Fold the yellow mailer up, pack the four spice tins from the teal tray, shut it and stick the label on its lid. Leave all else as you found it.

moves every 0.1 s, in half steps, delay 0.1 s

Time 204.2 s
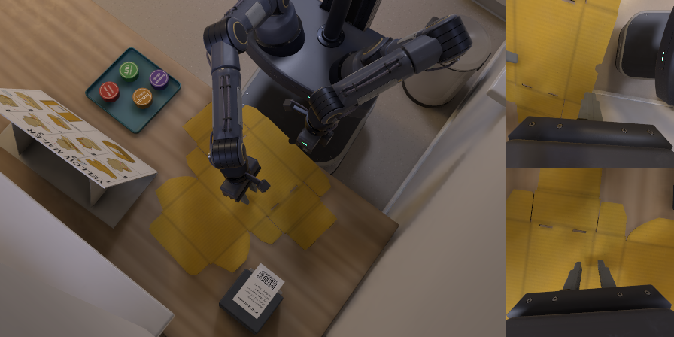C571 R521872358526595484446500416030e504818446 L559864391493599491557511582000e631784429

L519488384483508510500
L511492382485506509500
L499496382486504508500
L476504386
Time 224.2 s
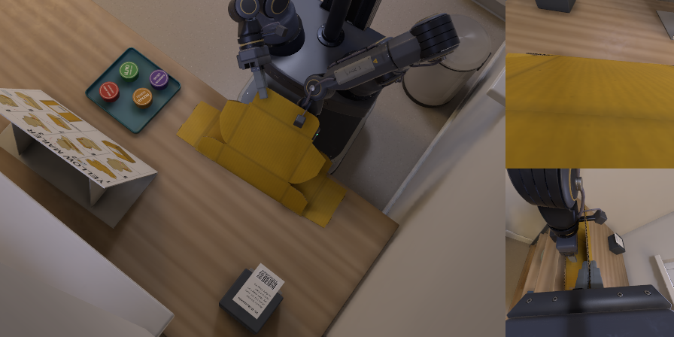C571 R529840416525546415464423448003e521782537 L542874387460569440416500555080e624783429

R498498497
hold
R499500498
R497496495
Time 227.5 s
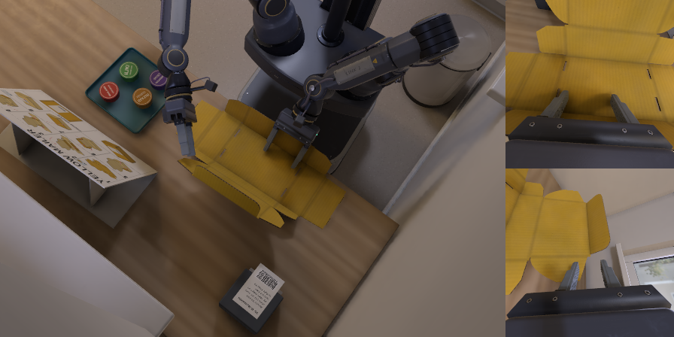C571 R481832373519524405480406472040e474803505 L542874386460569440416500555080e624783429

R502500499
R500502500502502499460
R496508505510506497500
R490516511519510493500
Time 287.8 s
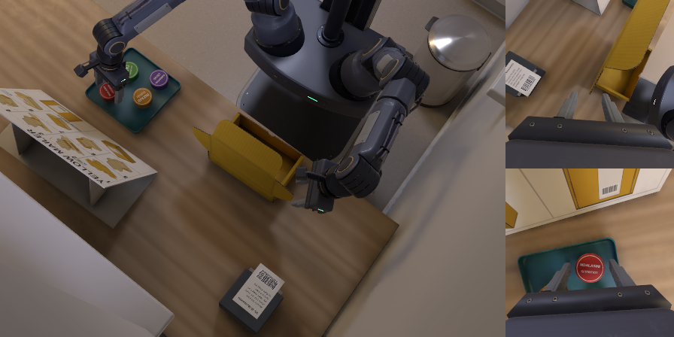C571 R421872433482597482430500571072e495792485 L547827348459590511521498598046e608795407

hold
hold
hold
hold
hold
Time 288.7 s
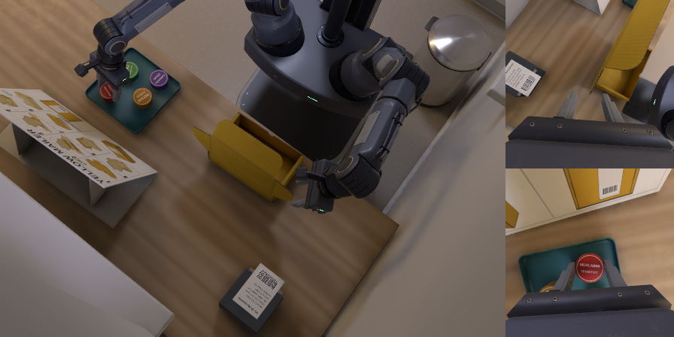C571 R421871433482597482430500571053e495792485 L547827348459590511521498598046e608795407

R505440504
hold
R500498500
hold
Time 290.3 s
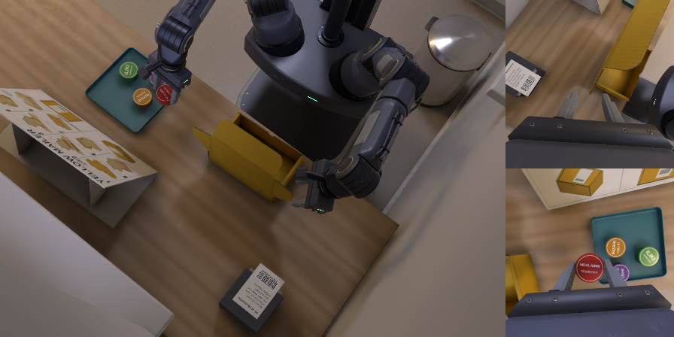C571 R466852422482596481426500567053e514781501 L547827348459590511521498598046e608795407

R597494460502494499500
R591496450500492500500
R586496441500492500500
R581498437500492500500
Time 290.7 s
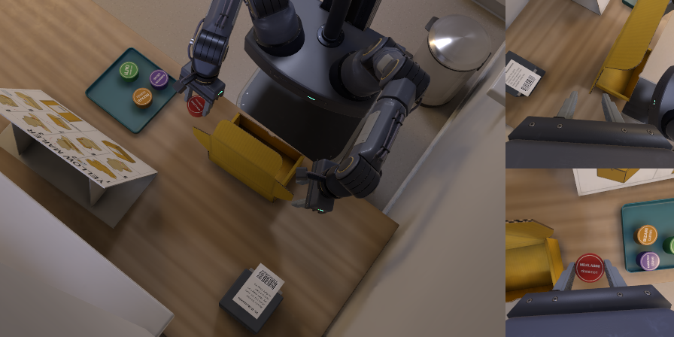C571 R487851412483597480423500564053e519780498 L547827348459590511521498598046e608795407

R579498434499490498500
R577498435497492499500
R582498434
R584498438500498500500e547518442
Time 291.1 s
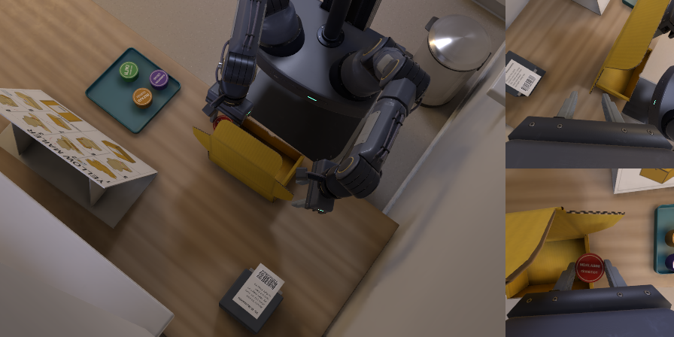C571 R504850398485597479419500559053e526782487 L547827348459590511521498598046e608795407

R583498441500498500500
R586500441
R581506440
R556530441
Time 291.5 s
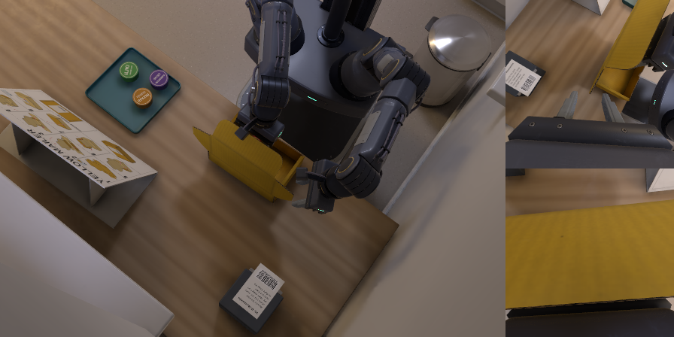C571 R524851384485597480419499558053e536786474 L547827348459590511521498598046e608795407

R532556444
R504576456
R489586469
R488566488
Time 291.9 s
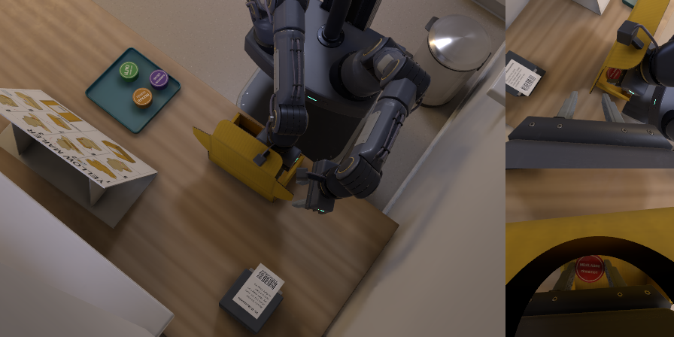C571 R532862371485597480419499558053e541795461 L547827348459590511521498598046e608795407

R496540500497500499513
R498512504
R498500504500500500500
hold
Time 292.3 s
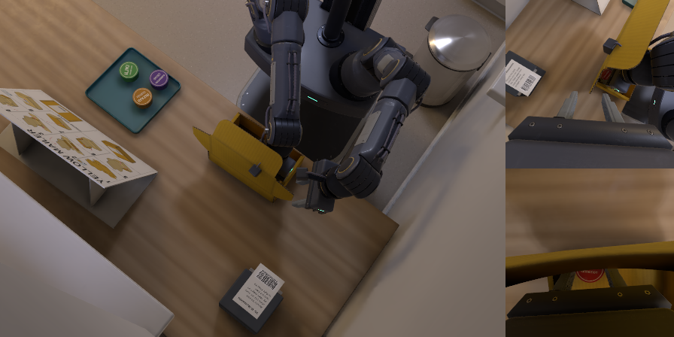C571 R530872370485597479419500558053e541797459 L547827348459590511521498598046e608795407

hold
hold
hold
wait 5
R504454511
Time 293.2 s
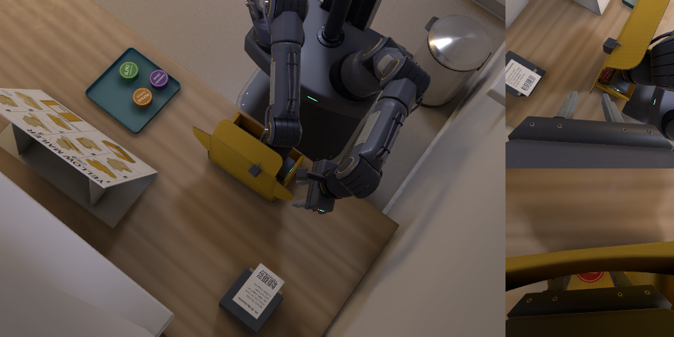C571 R530872370485597479419500558066e541797458 L547827348459590511521498598046e608795407

R507410524500500500506
R495408545
R473430563
R444458571500502500500
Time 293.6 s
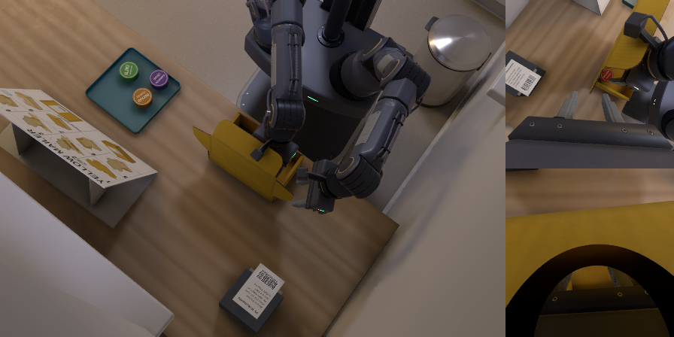C571 R529856377485597479418500558072e539792465 L547827348459590511521498598046e608795407

R427482572
R416492574500502500500
R413494576e463478559
R412494574500504500500
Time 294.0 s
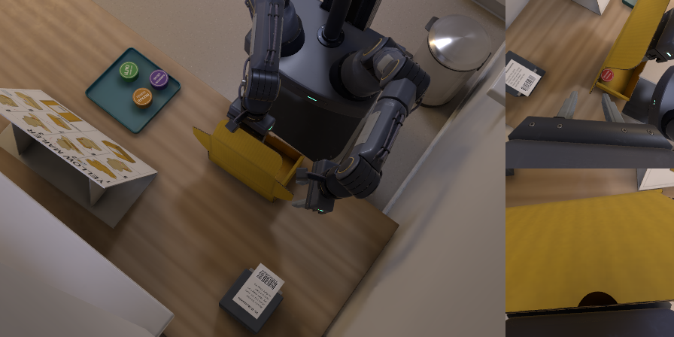C571 R513852392485597479419500559072e531784480 L547827348459590511521498598046e608795407

R415494572
R413494573
R415496572503502501500
R412500567503504501500
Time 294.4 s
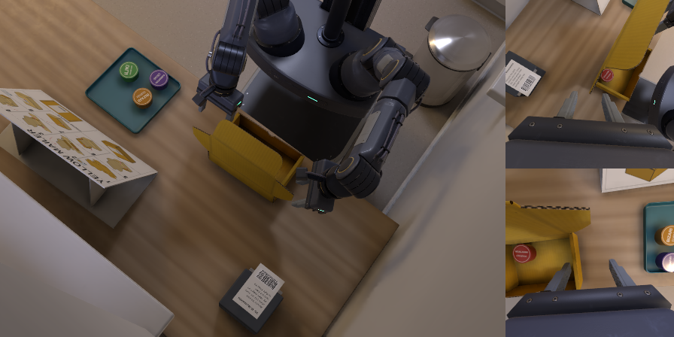C571 R494851408485597479420501560072e523780494 L547827348459590511521498598046e608795407

R408506560500504500500
R403514551500504500500
R398518545
R399520542501504502500
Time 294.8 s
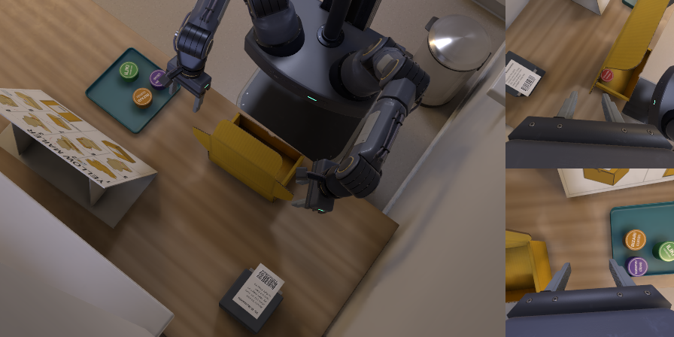C571 R473853420484597480422500562072e516780501 L547827348459590511521498598046e608795407

R400520539
R400522539500504500500
R408520537
R444512524498502501500
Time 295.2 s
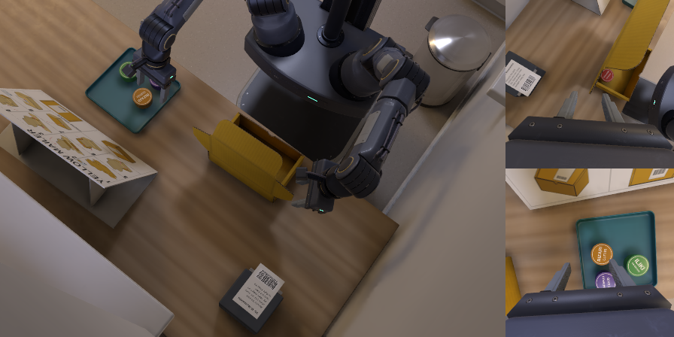C571 R451858428484597481423500564072e509782499 L547827348459590511521498598046e608795407

R480502510
hold
hold
hold
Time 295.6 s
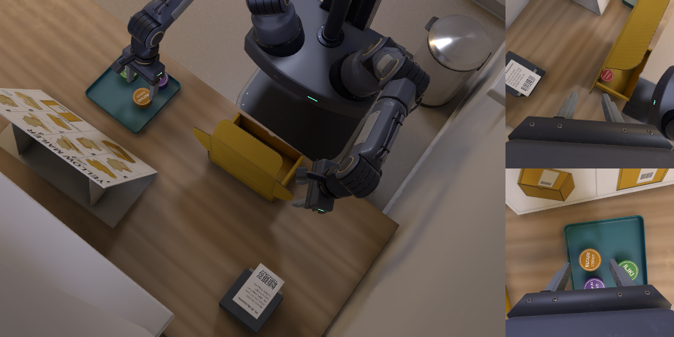C571 R446859430484597480424500565072e507783498 L547827348459590511521498598046e608795407

hold
R503498501
hold
R503500501
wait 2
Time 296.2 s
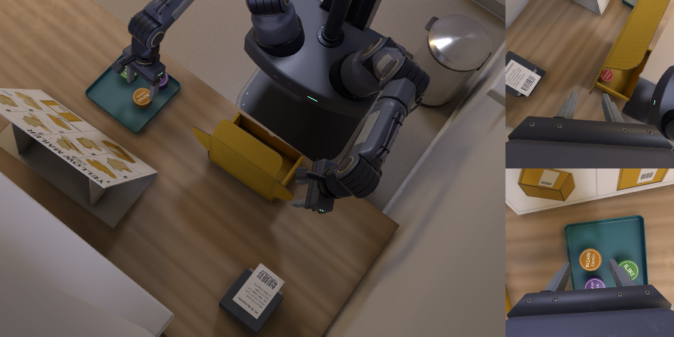C571 R446859430483597480424500565072e507783498 L547827348459590511521498598046e608795407

hold
R499530498
R497560495
R495558496e494508466
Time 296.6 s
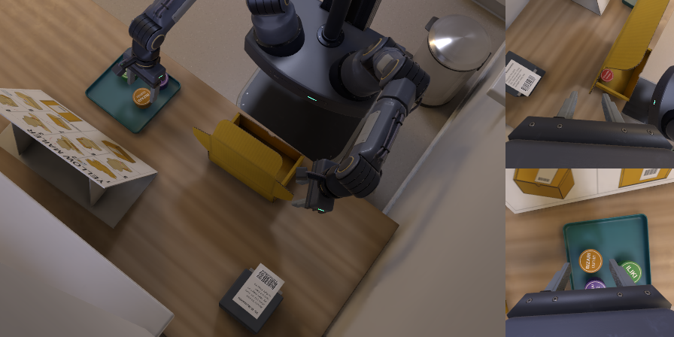C571 R446864430483597480424500565072e507783497 L547827348459590511521498598046e608795407

R499538498
R500518500
hold
hold
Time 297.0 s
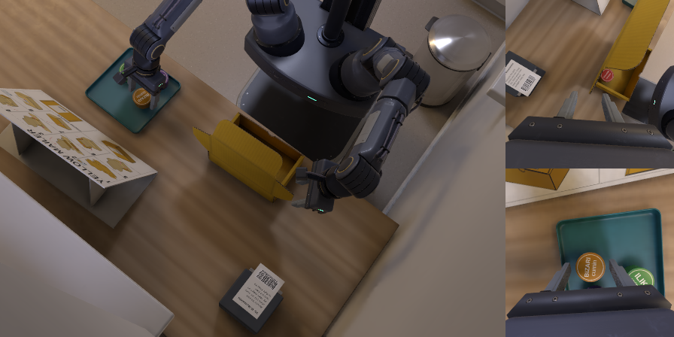C571 R445872429483597480424500565072e506785492 L547827348459590511521498598046e608795407

R503498501500500500468
hold
R501498502
hold
hold
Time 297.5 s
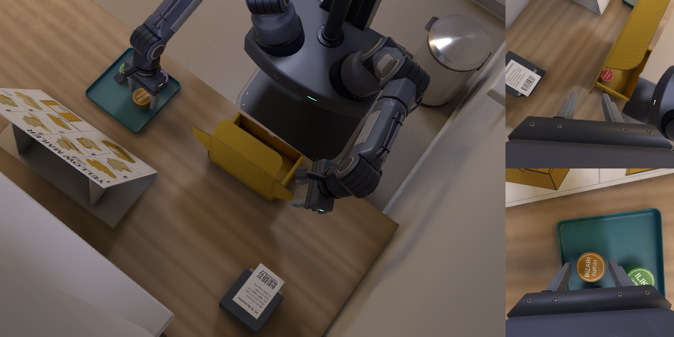C571 R445872429483597480424500565063e506785492 L547827348459590511521498598046e608795407

hold
R501492502
R501456502
R502422503
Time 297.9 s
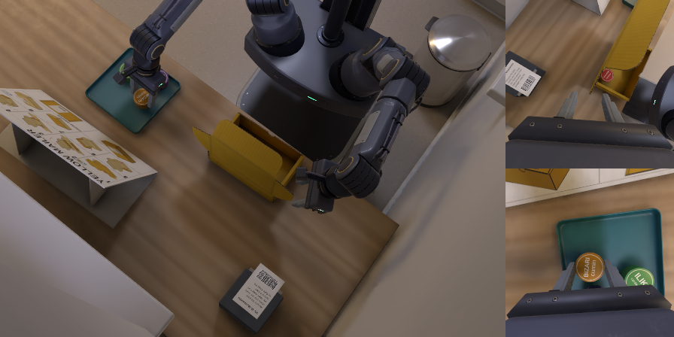C571 R445871429484597480424500565053e506785493 L547827348459590511521498598046e608795407

R505442504
R502478503
hold
hold
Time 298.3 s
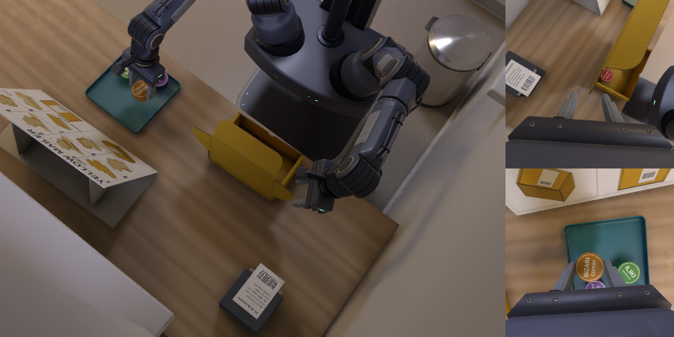C571 R446860429483597480424500565053e507783496 L547827348459590511521498598046e608795407

R543488486500498500500
R585478470
R600474465501498502500
R596474470500496500500
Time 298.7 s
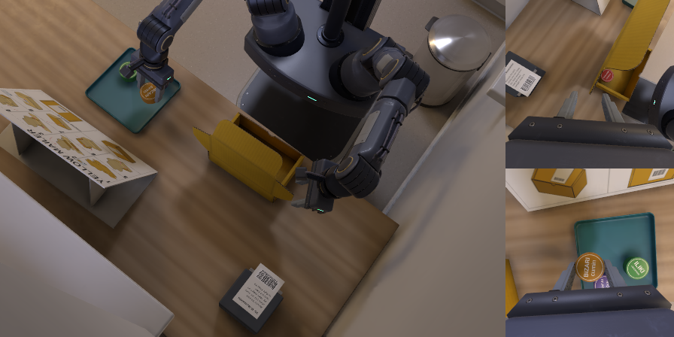C571 R455858426483597480423500564053e510782498 L547827348459590511521498598046e608795407

R599474466
R598476465500496500500
R596478461500496500500
R592482454500496500500
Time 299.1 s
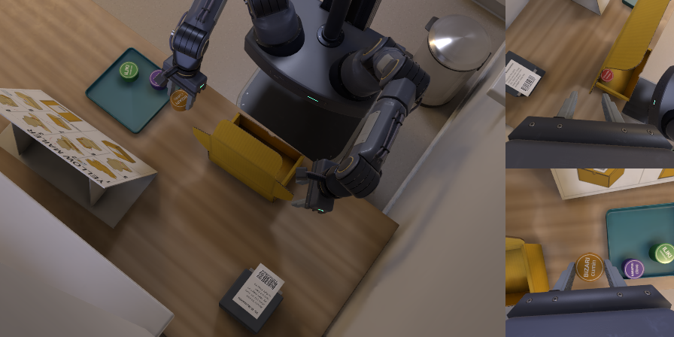C571 R476853418483597480422500562053e516780501 L547827348459590511521498598046e608795407

R587490443500496500500e535502458
R582494434499494498500
R581496433
R579498434500496500500
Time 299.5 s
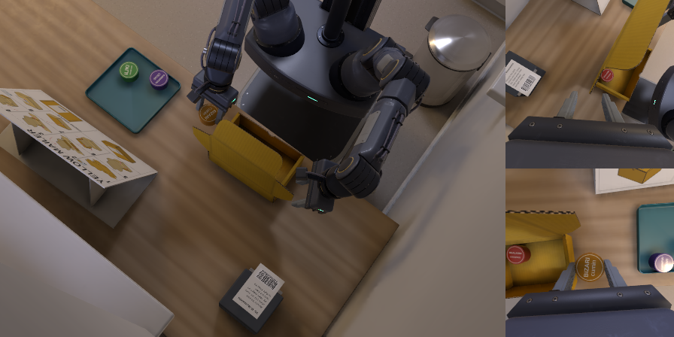C571 R493851408484597480420499560053e523780493 L547827348459590511521498598046e608795407

R580500435
R577506438
R558528437
R532556441
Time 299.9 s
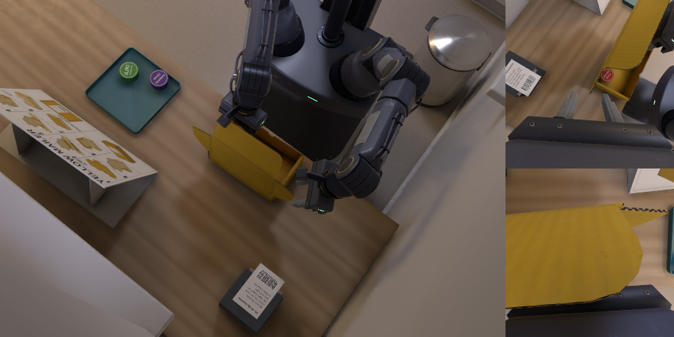C571 R510851393485597480419499558053e531784481 L547827348459590511521498598046e608795407

R505578455
R488584472
R487566489
R495540499497500499513
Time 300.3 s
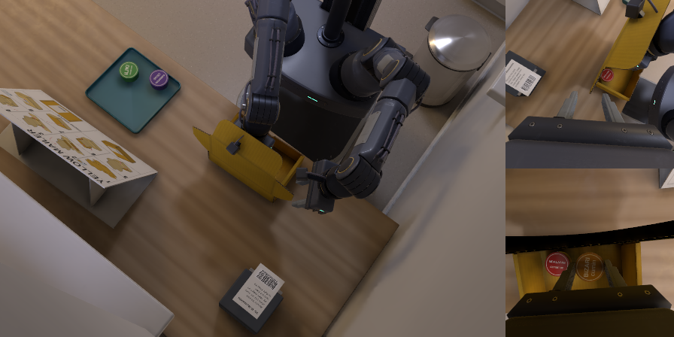C571 R516866381485597480419499558053e533790468 L547827348459590511521498598046e608795407

R499514503
hold
hold
hold
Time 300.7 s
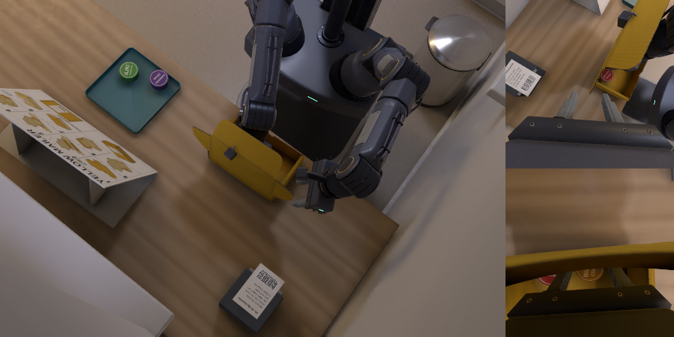C571 R515872380485597479419500558066e533791467 L547827348459590511521498598046e608795407

hold
hold
hold
R498498504
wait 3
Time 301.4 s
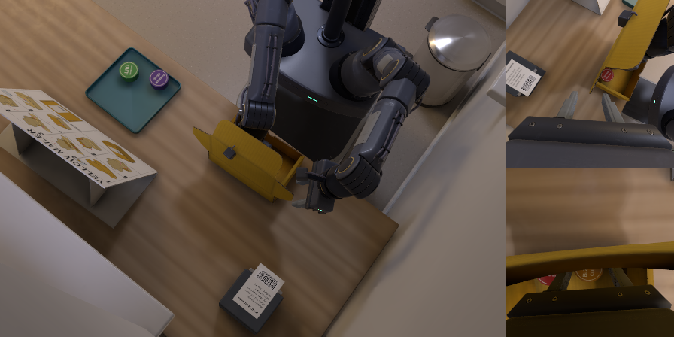C571 R515872380485597479419500558066e533790467 L547827348459590511521498598046e608795407

R506452510
R509410523500500500506
R497408546e499472552
R474430565500502500500
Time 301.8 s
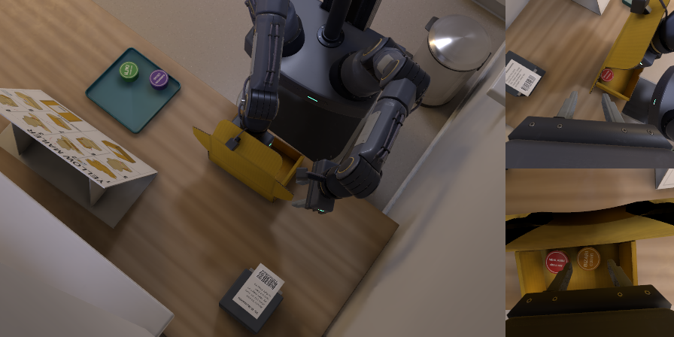C571 R516860384485596479419500558066e533788471 L547827348459590511521498598046e608795407

R449458578500506500500
R429480580502506499500
R423490581502506499500
R420494581501506502500
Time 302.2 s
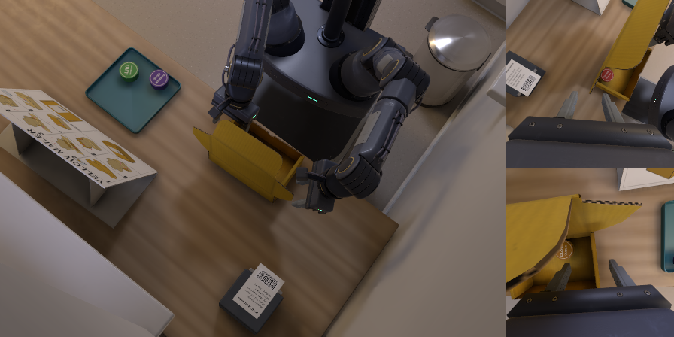C571 R504852400485597479421500561072e528782487 L547827348459590511521498598046e608795407

R419494579501506502500
R416496578500508500500
R413502576500506500500
R411508570500506500500
